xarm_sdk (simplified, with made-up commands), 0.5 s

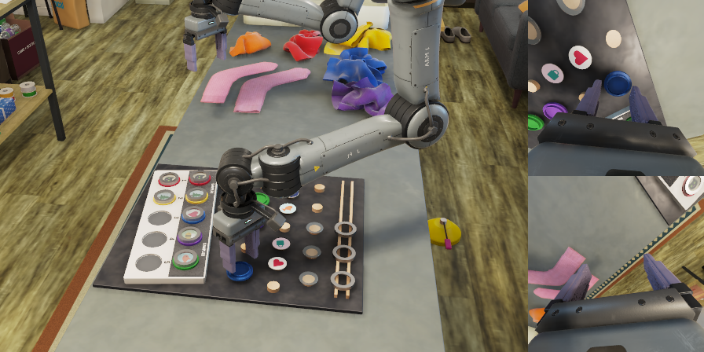R 490 -188 238, 0 0 -100, 57 82 0, 94. L 305 370 56, 0 0 -100, 60 80 0, 51. Base. Camera 120 1257 859, 13 -82 -56, -99 -15 -1
right.set_servo_cartesian([490.4, -188.1, 237.6, -180.0, -0.1, 145.0])
right.set_gripper_position(850)
left.set_servo_cartesian([304.5, 369.8, 55.7, -179.9, 0.1, 142.9])
left.set_gripper_position(461)
base.move(0.0, 0.0, 0.0)

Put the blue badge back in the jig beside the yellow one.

right.set_servo_cartesian([490.3, -188.2, 237.5, -180.0, 0.0, 145.0])
left.set_servo_cartesian([304.0, 370.1, 51.1, -180.0, 0.0, 143.0])
base.move(0.0, 0.1, 0.0)
